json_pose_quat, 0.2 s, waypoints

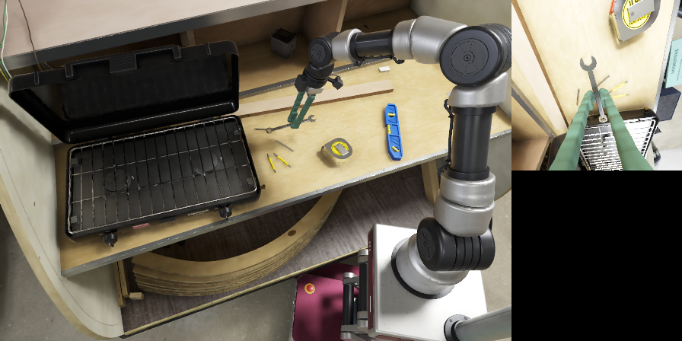R 430 -363 105, 23 12 -97, -47 88 0, 9. Camera 428 343 951, 9 -52 -85, -99 -16 -1
{"arm": {"position": [0.430, -0.363, 0.105], "rotation": [0.126, -0.241, 0.962, 0.033], "gripper": 0.009}}

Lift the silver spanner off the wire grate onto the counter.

{"arm": {"position": [0.388, -0.391, 0.090], "rotation": [0.124, -0.241, 0.962, 0.033], "gripper": 0.000}}
